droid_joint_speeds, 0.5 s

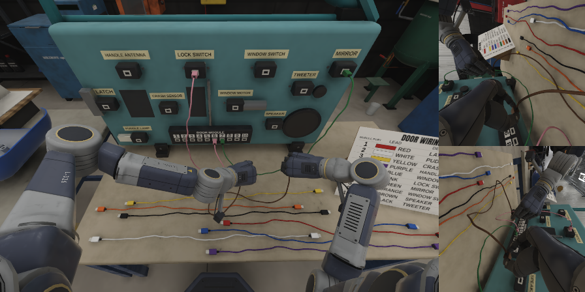R joints 42 15 -15 108 57 -95 -113, 478 -242 195, 71 1 -71, -1 100 0, 4, tips 17 32 124, 17 58 126, 7 45 63, -11 43 56, -22 42 51. L joints 16 78 -115 102 11 -43 25, 474 -80 158, 71 2 -70, -2 100 1, 4, tips 15 -32 124, 16 -59 126, 6 -45 63, -10 -42 56, -22 -41 51. Torso joints 591. Base. Head 0 48. Camera 112 -1 711, 67 0 -74, 0 -100 0

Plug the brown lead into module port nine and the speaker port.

[-0.26, 0.66, -0.14, -0.80, 0.06, 0.38, 0.09, 1.00, 0.000, 0.000, 0.000, 0.000, 0.000, 0.000, 0.000, 0.000, 0.000, 0.000, 0.000, 0.000, 0.000, 0.000, 0.000, -0.21, 0.11, -0.08, -0.88, 0.37, 0.75, -0.21, 1.00, 0.000, 0.000, 0.000, 0.000, 0.000, 0.000, 0.000, 0.000, 0.000, 0.000, 0.000, 0.000, 0.000, 0.000, 0.000, -0.002, 0.000, 0.000, 0.000, 0.00, 0.00]
